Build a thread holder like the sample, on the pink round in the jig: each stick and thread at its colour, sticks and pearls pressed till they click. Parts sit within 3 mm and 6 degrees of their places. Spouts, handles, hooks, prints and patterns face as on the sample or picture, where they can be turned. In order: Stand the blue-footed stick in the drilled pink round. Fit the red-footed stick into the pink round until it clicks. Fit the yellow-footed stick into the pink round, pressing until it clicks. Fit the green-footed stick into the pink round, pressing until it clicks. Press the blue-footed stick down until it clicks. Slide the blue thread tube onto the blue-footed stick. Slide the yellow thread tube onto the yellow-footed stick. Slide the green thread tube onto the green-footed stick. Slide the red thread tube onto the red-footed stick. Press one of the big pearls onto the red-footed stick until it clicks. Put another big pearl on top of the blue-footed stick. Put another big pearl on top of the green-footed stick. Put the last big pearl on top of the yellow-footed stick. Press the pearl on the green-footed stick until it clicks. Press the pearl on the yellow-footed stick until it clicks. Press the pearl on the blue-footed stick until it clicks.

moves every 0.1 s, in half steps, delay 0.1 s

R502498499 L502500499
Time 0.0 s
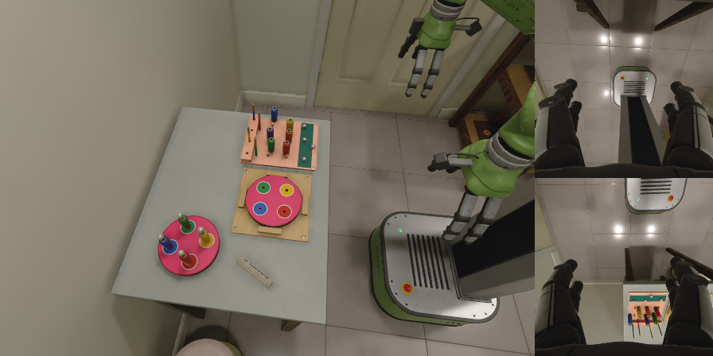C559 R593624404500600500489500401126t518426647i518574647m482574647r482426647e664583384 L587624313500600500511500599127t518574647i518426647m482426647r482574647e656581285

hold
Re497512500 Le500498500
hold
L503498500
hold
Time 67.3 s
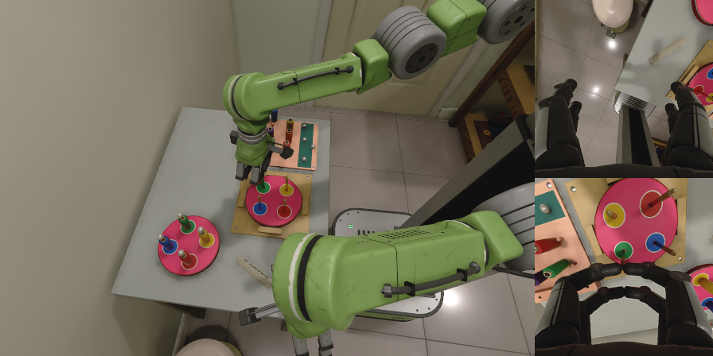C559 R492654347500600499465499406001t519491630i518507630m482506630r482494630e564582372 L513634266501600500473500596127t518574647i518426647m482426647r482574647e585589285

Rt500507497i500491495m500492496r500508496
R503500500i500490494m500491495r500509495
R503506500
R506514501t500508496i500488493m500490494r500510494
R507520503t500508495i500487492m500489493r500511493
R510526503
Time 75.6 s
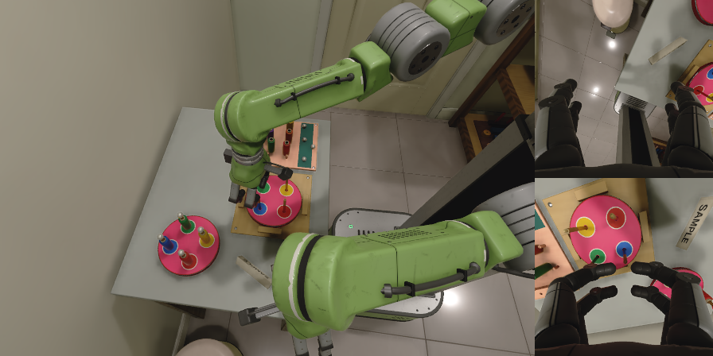C559 R490650331500600500465500406023t518480635i518519635m482520635r482480635e560576364 L513634266501600500473500596127t518574647i518426647m482426647r482574647e585589285

Rt501460504i500542504m500542504r500458504
Rt501475498i500526498m500527498r500474498
Rt500488498m500512498
hold
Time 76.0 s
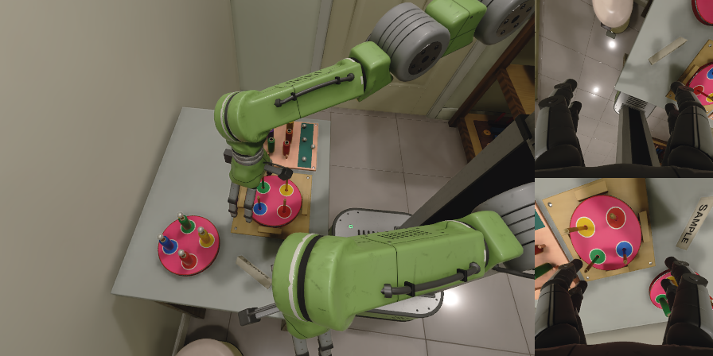C559 R490650331500600500465500406123t519431648i518570648m482570648r482430648e560576364 L513634266501600500473500596127t518574647i518426647m482426647r482574647e585589285

hold
R506486523t500511500i500495500m500494500r500505500
R509474547t500513500i500489500m500489500r500511500
R511476578t500512500i500489500m500489500r500511500
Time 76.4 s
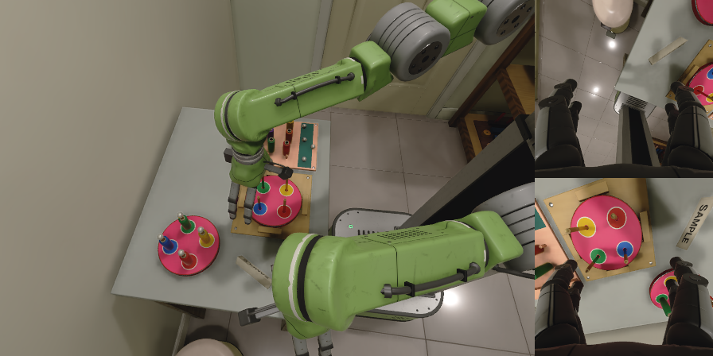C559 R490649333500600500465500406126t518429647i518572647m482572647r482428647e561576365 L512634266501600500473500596127t518574647i518426647m482426647r482574647e585589285

R515488600t500507499i500490499m500490499r500510499
R516498612t500505500i500490500m500489500r500511500
R516502612t500504500i500490500m500489500r500511500
R516504612t500505500i500489500m500488500r500512500
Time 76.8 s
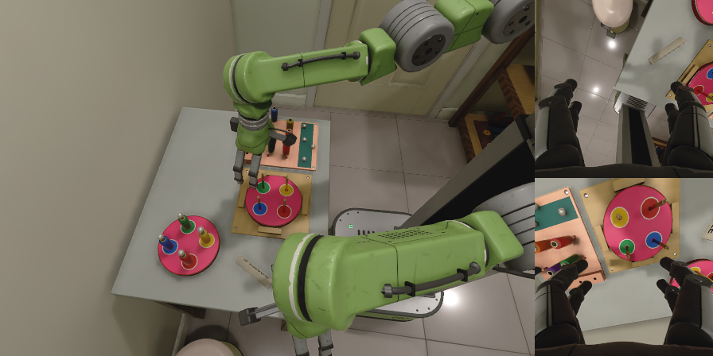C559 R493646352500600499465499406099t518442647i518558647m482557647r482442647e567579374 L513634266501600500473500596127t518574647i518426647m482426647r482574647e585589285

R514506610t500507500i500489500m500489500r500511500
R516506609t500507500i500489500m500489500r500511500
R516504609t500508500i500489500m500488500r500512500
R516504609t500508500i500488500m500488500r500512500
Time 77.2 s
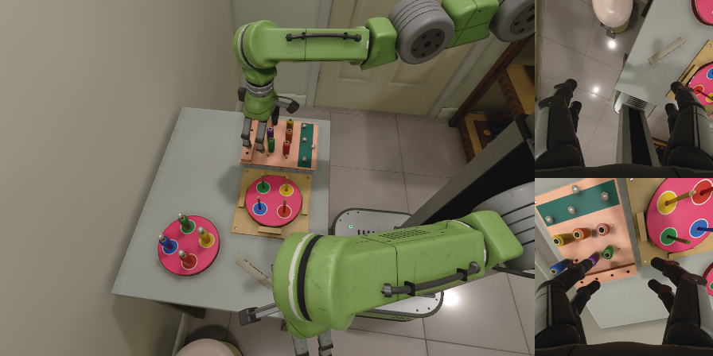C559 R496647375500600499465499406079t518450647i518545647m482544647r482456647e573582384 L513634266501600500473500596127t518574647i518426647m482426647r482574647e585589285

R516506612t500509500i500488500m500489500r500512500
R515510607t500509500i500495500m500495500r500505500
R515514600t500511500i500495500m500496500r500504500
R512520575t500501499i500497499r500503499
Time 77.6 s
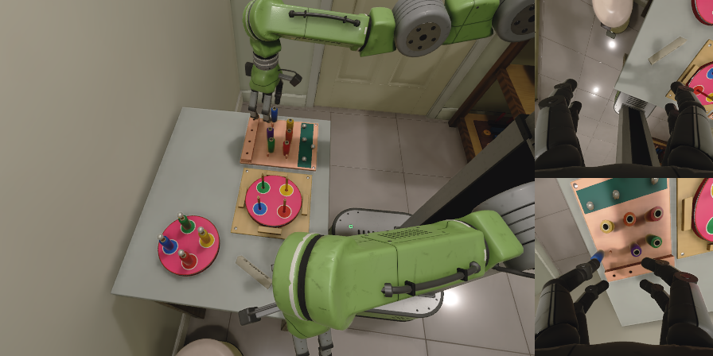C559 R499649401500600499465499406054t518462647i518532647m482531647r482469647e576585393 L513634266501600500473500596127t518574647i518426647m482426647r482574647e585589285

R506520547t500508498i500483496m500484496r500516496
R505514521t500502500i500499500m500499500r500501500
Rt500504501
R502498499501500502500t500503501
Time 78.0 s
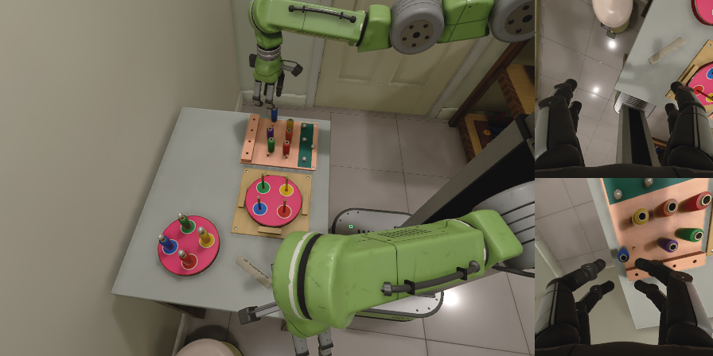C559 R500652410500600499465500406038t518468646i518522645m482523645r482478645e576586395 L513634266501600500473500596127t518574647i518426647m482426647r482574647e585589285

hold
R502500499i500501500m500501500
R502512499
R500526497
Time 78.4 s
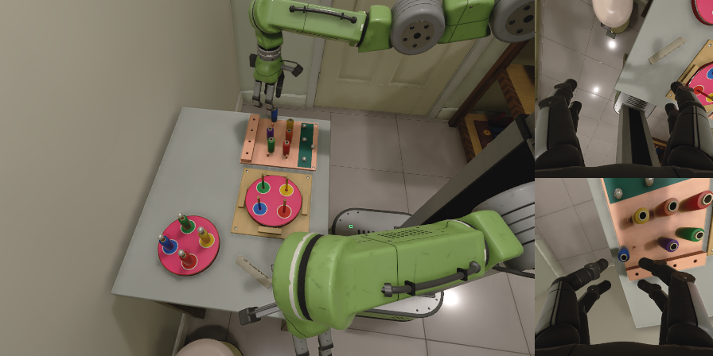C559 R500652410500600500465500406042t518471647i518529647m482529647r482471647e576586395 L513634266501600500473500596127t518574647i518426647m482426647r482574647e585589285

R500532497
R500530500501502502500
R503528500
R504524499
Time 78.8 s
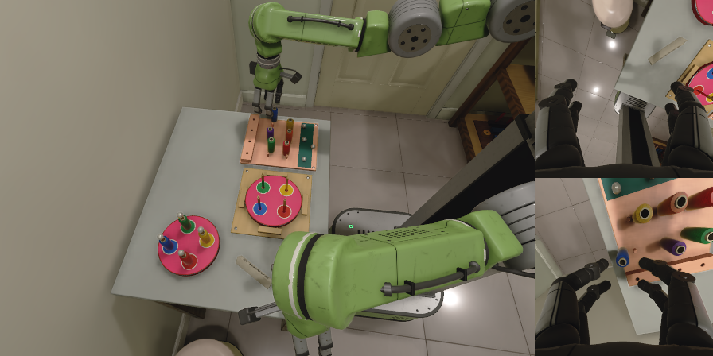C559 R500659410500600500465500406042t518471647i518529647m482529647r482471647e576588395 L512634266501600500473500596127t518574647i518426647m482426647r482574647e585589285

R503514500
hold
hold
hold
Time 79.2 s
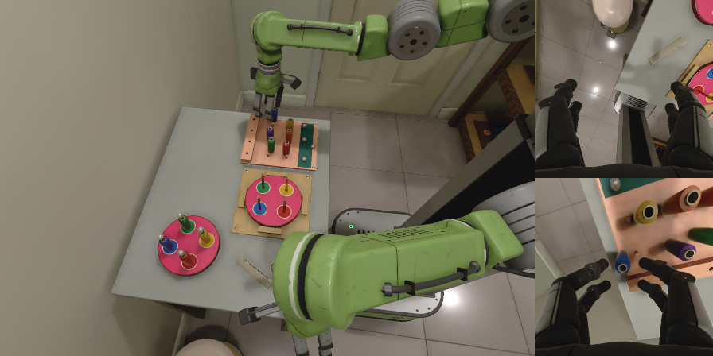C559 R500662410499600500464500407042t518471647i518529647m482529647r482471647e576589395 L513634266501600500473500596127t518574647i518426647m482426647r482574647e585589285

hold
R502498499
hold
R502498499
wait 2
Rt500506500i500494500m500494500r500506500
Rt500511500i500489500m500488500r500511500
Rt500512500i500488500m500488500r500512500
Rt500512500i500487500m500487500r500512500
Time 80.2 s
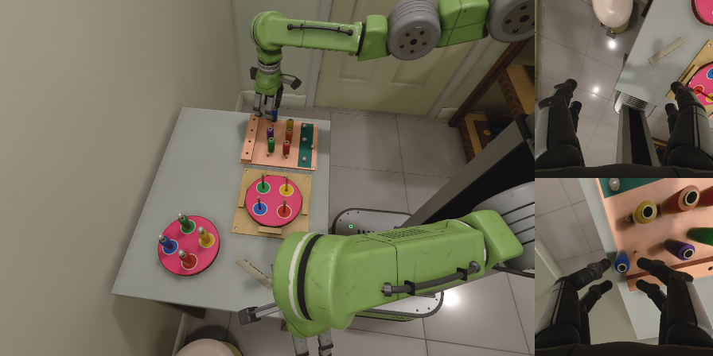C559 R500662410499600500464500407031t518477647i518524647m482524647r482476647e576589395 L513634266501600500473500596127t518574647i518426647m482426647r482574647e585589285

Rt500503499i500496499m500495499r500504499
Rt500506497i500490496m500490496r500509496
Rt500510495i500484492m500486493r500514493
Rt500512495i500483492m500485493r500515493
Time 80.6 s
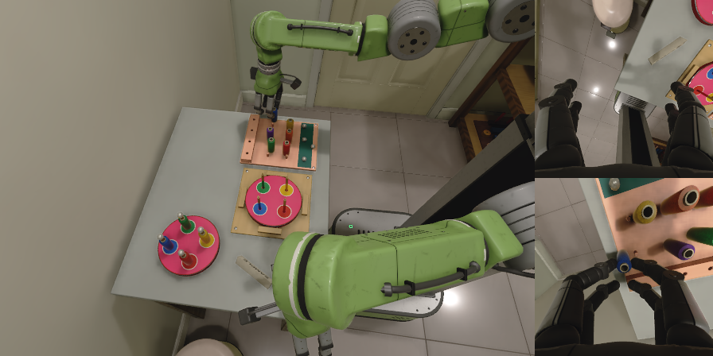C559 R500662410499600500464500407015t518484646i518516646m482513646r482487645e576589395 L513634266501600500473500596127t518574647i518426647m482426647r482574647e585589285

Rt500512496i500484494m500490496r500510496
R501494502
R503476500t500511496
R502452499i500485494
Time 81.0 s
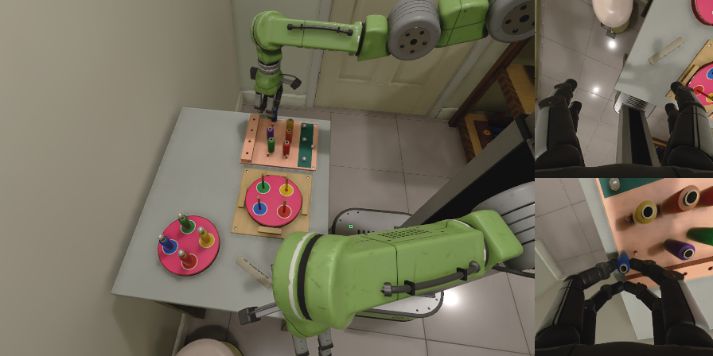C559 R500662410499600500464500407011t518487646i518514645m482505643r482494642e576589395 L513634266501600500473500596127t518574647i518426647m482426647r482574647e585589285

R500424490
R500406476
R496408449
R489424422
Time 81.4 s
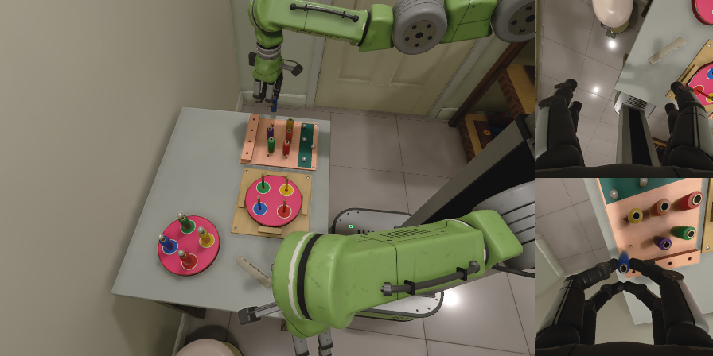C559 R500647408499600501464500407010t518487646i518513645m482505643r482494643e577584394 L513634266501600500473500596127t518574647i518426647m482426647r482574647e585589285

R487452402
R484476391
R483492387
R482496385
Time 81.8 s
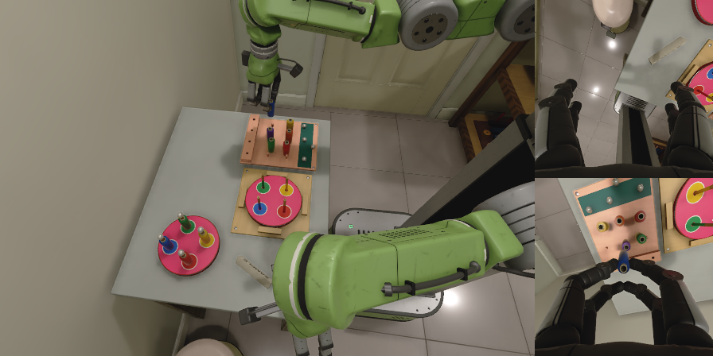C559 R496636385499600501464501407010t518487646i518513645m482505643r482494643e573578386 L513634266501600500473500596127t518574647i518426647m482426647r482574647e585589285

R485500386
R485500386498498501500
R485500386
R484498388
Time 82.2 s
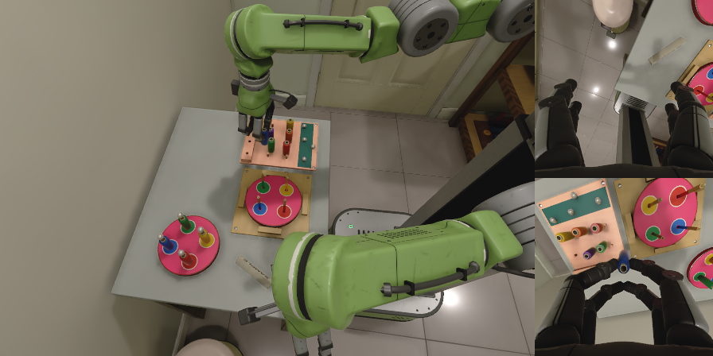C559 R492636360499600501465501406010t518487646i518513645m482505643r482494643e567575376 L513634266501600500473500596127t518574647i518426647m482426647r482574647e585589285

R484498391
R485498396
R490498417
R494498443
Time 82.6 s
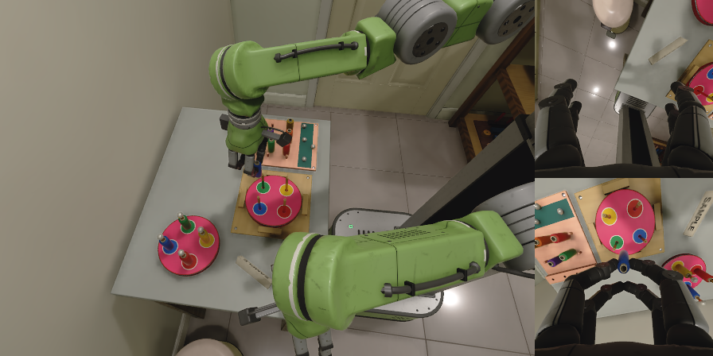C559 R489636340500600501465501406010t518487646i518513645m482505643r482494643e561571368 L513634266501600500473500596127t518574647i518426647m482426647r482574647e585589285

R498498472
R501498494
hold
hold
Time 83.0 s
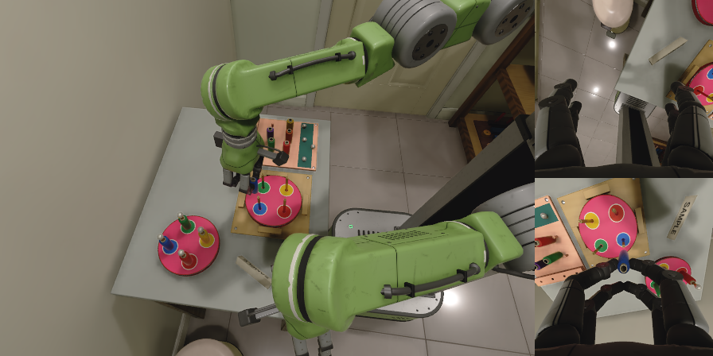C559 R487636332499600501465500406010t518487646i518513645m482505643r482494643e558569363 L512634266501600500473500596127t518574647i518426647m482426647r482574647e585589285

hold
hold
hold
R502500503
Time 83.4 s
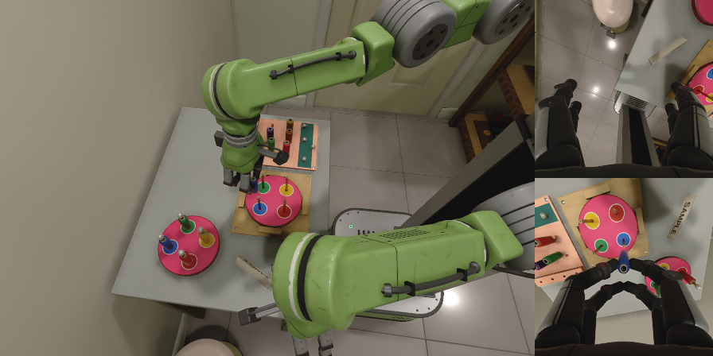C559 R487636332499600500465500406010t518487646i518513645m482505643r482494643e558569364 L513634266501600500473500596127t518574647i518426647m482426647r482574647e585589285

hold
hold
Rt500511495i500486495
hold
